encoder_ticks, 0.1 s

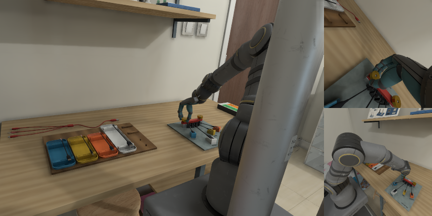R joints 68 32 41 105 11 22 -51, 497 -201 50, 0 0 -100, 100 9 0, 21, tips 12 21 105, 20 54 106, 6 55 105. Torso joints 471. Base. Camera -179 406 409, 77 -54 -33, -55 -83 9
2820,2408,2512,3243,2172,2293,1465,21,12,21,105,20,54,106,6,55,105,471,0,0,2048

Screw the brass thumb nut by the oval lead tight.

2714,2349,2404,3284,2173,2226,1619,5,14,33,101,19,50,104,5,52,103,470,0,0,2048
